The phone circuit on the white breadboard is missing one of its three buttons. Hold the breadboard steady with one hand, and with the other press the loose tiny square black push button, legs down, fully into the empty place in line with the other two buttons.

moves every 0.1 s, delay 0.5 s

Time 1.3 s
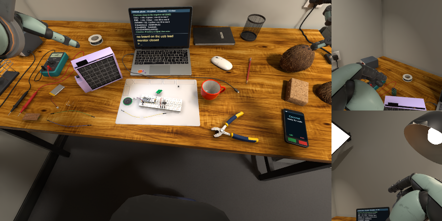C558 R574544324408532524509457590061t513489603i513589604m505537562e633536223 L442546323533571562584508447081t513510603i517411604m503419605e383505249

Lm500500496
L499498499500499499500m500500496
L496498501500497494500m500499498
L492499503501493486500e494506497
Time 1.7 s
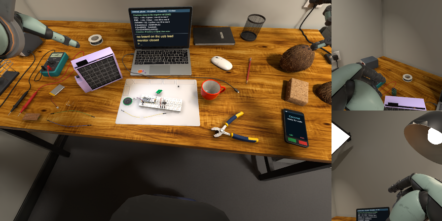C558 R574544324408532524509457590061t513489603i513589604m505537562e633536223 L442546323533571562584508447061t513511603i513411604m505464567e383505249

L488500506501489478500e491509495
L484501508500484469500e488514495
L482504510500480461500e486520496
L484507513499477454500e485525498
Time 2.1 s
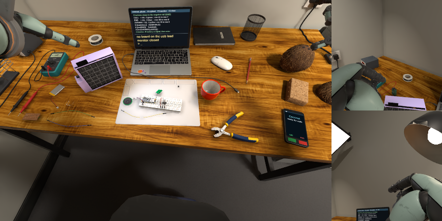C558 R574544324408532524509457590061t513489603i513589604m505537562e633536223 L442545323533570563585506448061t513511603i513411604m505464563e383505249

L488512515496475448500e486530502
L494517516493473443500e487533507
L502521516489472440500e491534513
L513524515484472440500e495535520
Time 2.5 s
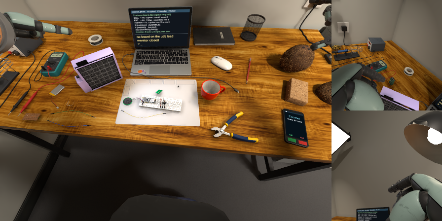C558 R575544324408532524509457590061t513489603i513589604m505537562e633536223 L437546327545554571589471465061t513511603i513411604m505463562e379510247

L526526514479473441500e500534527
R500499498 L538527512474476444500e505535533
L547524508471479450500e511528536
L552521504469482456500e516522537
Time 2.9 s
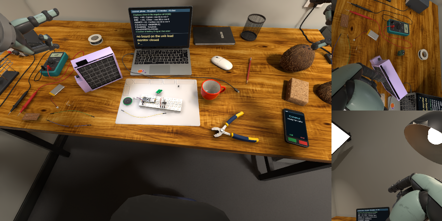C558 R575544324408532524509457590061t513489603i513589604m505537562e633536223 L434551335545522587545411499061t513511603i513411604m505463562e372523248

L554517499468485463500e518515535
L551513495470488470500e521509533
L545509494473490477500e519505528
L537506493478493483500e517503523
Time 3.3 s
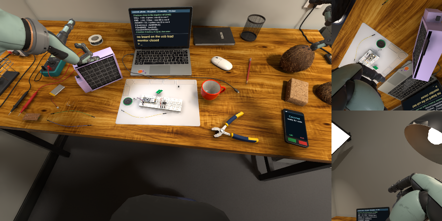C558 R574544324408532524509457590061t513489603i513589604m505537562e633536223 L446564341525523594456416533061t513511603i513411604m505463562e372538259

L527504493484495488500e513502516
L517502495489497493500e509501511
L507500497495499497500
hold
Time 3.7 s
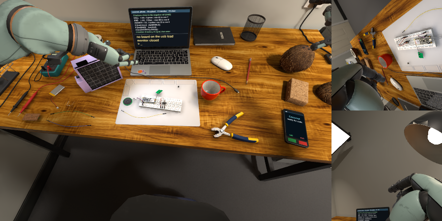C558 R574544324408532524509457590061t513489603i513589604m505537562e633536223 L469572341524553581416470544061t513511603i513411604m505463563e379545274

hold
hold
hold
hold
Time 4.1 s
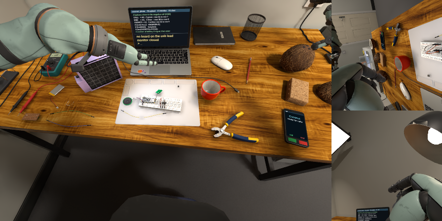C559 R574544324408532524509457590061t513489603i513589604m505537562e633536223 L480574339528566570410493542061t513511603i513411604m505463563e385545281

L499497498
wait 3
R480503497497502496500t500503501i500497501 L507504502496498500500t500497501i500503501
R461508497494503493500t500505501i500496501 L514509505493496500500t500492501i499508501
R457514497493503492500t500504501 L516511506492496501500t500489497i499511496
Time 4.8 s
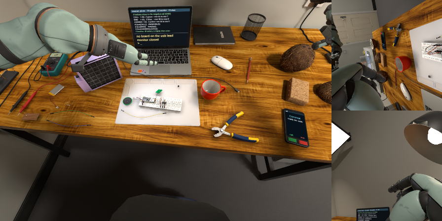C559 R574544324408532524509457590061t513489603i513589604m505537562e633536223 L480574338528566570410494542061t513511603i513411604m505463563e385545281

R459520497492503491500t500504501i500496501 L516512506492496501500t500489493i500513491
R464524496493504491500t500506501i500493501 L516511506492495500500t500489488i500512487
R467527496493504491500t500502500i500498500 L515511506492495500500t500490489i501510490
R470530497492503491500t500505501i500495501 L514511505493496501500t501488492i501510494
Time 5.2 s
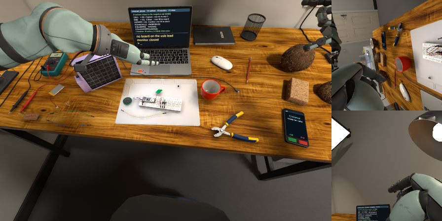C559 R568545324410536524509460591059t513491604i513588604m505537562e633535224 L482576339527569568409495541059t513509604i513413604m505463563e386545283

R473531497492503491500t500499500i500503500e490496530 L514511505493496501500t501489496i501509498
R475532497492504491500 L514511505492495501500t501491498i501511500
R477532498492504491500t500498499 L513512504492495501500t501490499i501511500
R478531498493503491500 L513511504493496500500t501492500i501505500
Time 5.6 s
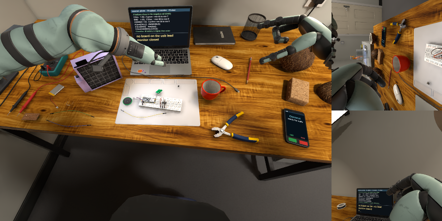C559 R552555323416549524509469595050t513497605i513581606m505537562e631530231 L489582342522577560406499535035t513494596i513430595m505463563e394548290

R480530498493503491500 L512511504492496500500i501505500
R481529499493503491500 L511511504492496501500t500495500
R482528499493503491500 L511511504493496501500t499501499i501506498m500500499
R484528499492504491500e479502530 L511511504493495500500t500503500i500501500m500501500
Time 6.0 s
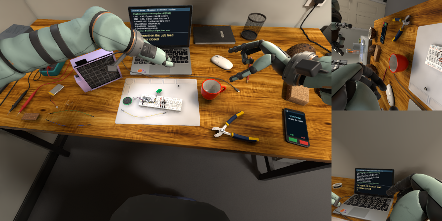C559 R539572322426564521511481597051t513497605i513583606m505537562e625528247 L496588344516585550404502527015t514481590i514443592m505463562e403551296

R485526498492504491500e478501528 L511510504492495500500t500499500m500501500
R486524498493504491500e476502527 L510510504492496501500t501493497i501506497m500500499
R487523499493503492500e477503524 L509510503493496501500t500499500i499499500m500499500
R490519499496502495500e484507517 L509509503493495501500t500499500i500501500
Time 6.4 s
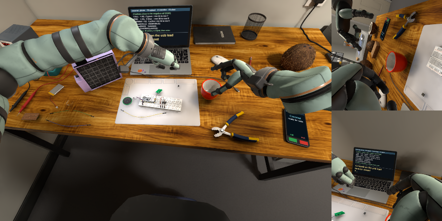C559 R531586322436575517514490599051t513496604i513583606m505537562e618530260 L501594347512591540402504521006t515474590i515449591m505463562e410554299

R492515498e490510511 L508509503492495501500i499496502m500500501
R496509499e496509506 L508509502492496500500
L508507503493496500500
R499498499 L506506502
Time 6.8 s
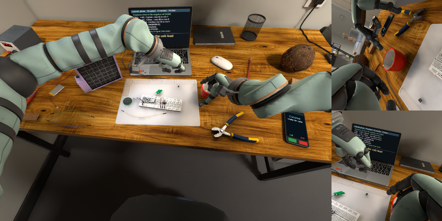C559 R526597322445583512518498598051t513496604i513583606m505537562e611531269 L505600348509595530401505515003t515473589i516452590m505464562e416556302

L504505501499499500500
L502502499
hold
hold
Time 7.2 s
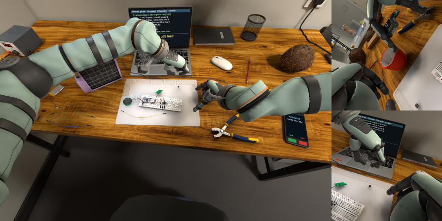C559 R524603322448585510519500598051t513496604i513583606m505537562e606535274 L509604350507598519400506508005t515473590i515449591m505463563e423558303

hold
hold
hold
R500497498
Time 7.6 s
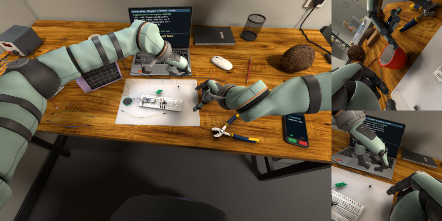C559 R524603322448585510519500598051t513496604i513583606m505537562e606535275 L510607350506598517400505506005t515473590i515448592m505463563e426560304

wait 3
L500510503
L501521506
L501523504
L501520502
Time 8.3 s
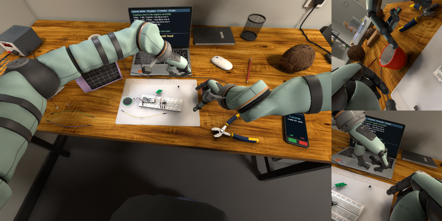C559 R524603322448585510519500598051t513496604i513583606m505537562e606534274 L510607351506598517400505506005t515473590i515448592m505463563e426560304

L500517501
L500514500
L500512499
L500509498
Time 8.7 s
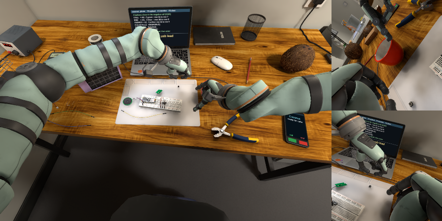C559 R524603322448585510519500598051t513496604i513583606m505537562e606534274 L511613352506598516400505506005t515473590i515448592m505463563e428562304

L499506499
L499503499
hold
hold
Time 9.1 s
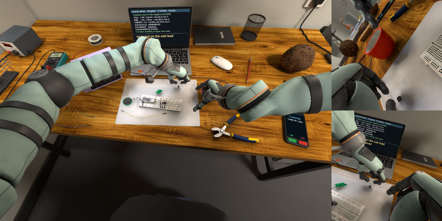C559 R524603322448585510519500598051t513496604i513583606m505537562e606534274 L511621353506598517400505506005t515473590i515448592m505463563e430567303

hold
Lt500494500i501505500
hold
hold
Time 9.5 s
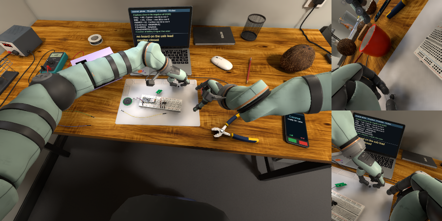C559 R524603322448585510519500598051t513496604i513583606m505537562e606534274 L511624353506598517400505506005t515473590i515448592m505463563e431569302

Lt500497500i500505500
Lt500498500i500505500
L500499499t500501499i500501499
Lt501498498i501502498m500500498
Lm500500497
Lt501496498i501503498
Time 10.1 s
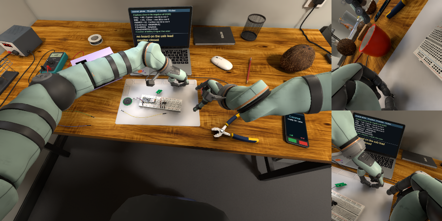C559 R524603322448585510519500598051t513496604i513583606m505537562e606534274 L511624353506598517400505506000t515468590i516453592m505463563e431569302

Li500503499m500500497
Lm500500497
hold
Lm500500497
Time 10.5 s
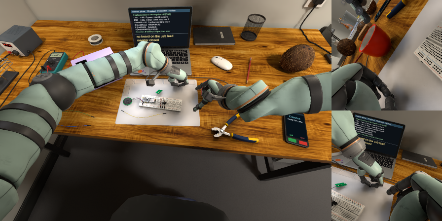C559 R524603322448585510519500598051t513496604i513583606m505537562e606534275 L511624353506598517400505506000t515469590i516454591m505464562e431569302

L499497499
L499494499
L496490496500501500500m500499498
L488486491500502500500
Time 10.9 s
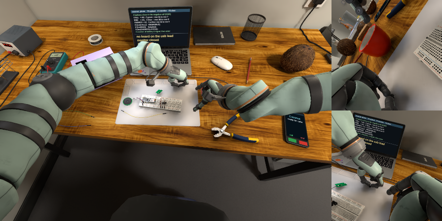C559 R524603322448585510519500598051t513496604i513583606m505537562e606534274 L511624353506598517400505506000t515469590i516455591m505463558e431569302

R494502500 L482487488
R485509504 L480492486500501500500
R481514507 L481497485500502500500
R481515507 L484499485499502500500
